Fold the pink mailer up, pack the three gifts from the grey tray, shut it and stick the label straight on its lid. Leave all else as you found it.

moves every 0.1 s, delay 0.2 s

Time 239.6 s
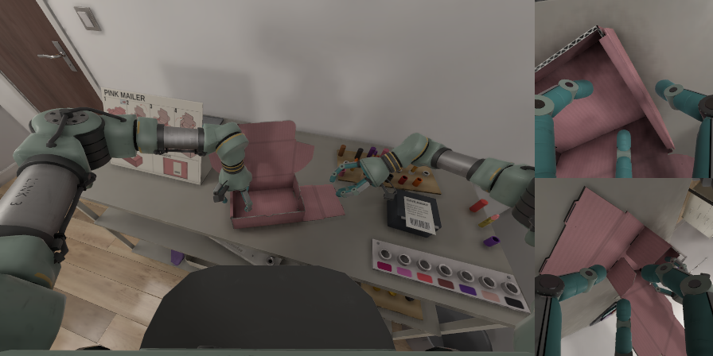C550 R560632352422561492441422481045t500470647i526515647m474515647e621570292 L478639346500600500401500489077t500547646i540477647m460477647e416557319 E500549

R515518508493509497500 L504517499m495497500
R511520506495511498500 L502515499
R506522504498511499500 L502515499
R501520501 L501515499
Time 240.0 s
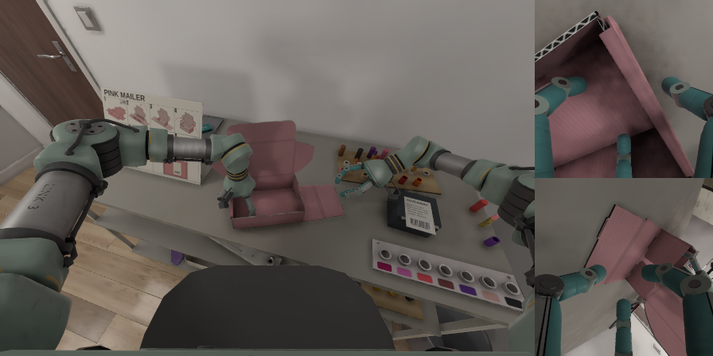C550 R567639356423564493437423493045t500470647i526515647m474515647e618572294 L480646346500600500401500489092t500555646i547473647m453473647e418562319 E500549

R498515500 L501515499
R489509498500497500500
R481504497500494500500 L498510498
R482501497500493500500 L498510498i501497501
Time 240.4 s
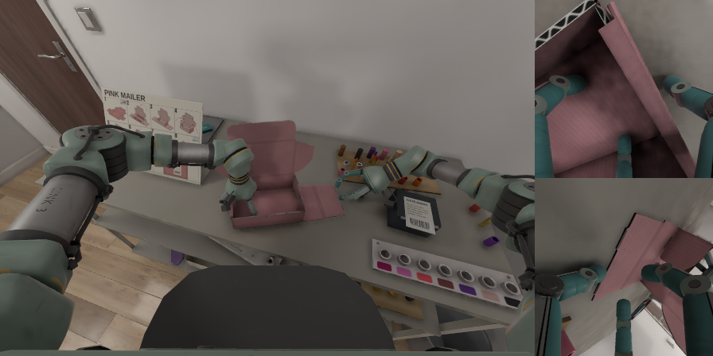C550 R567645357423564499436423499045t500470647i526515647m474515647e617577294 L481650347501600500401501489093t500555646i548474646m452474646e420566320 E500549

Li501497501m500498500
hold
R496500499t500498501 Li500496502m499497501
Rt500497501
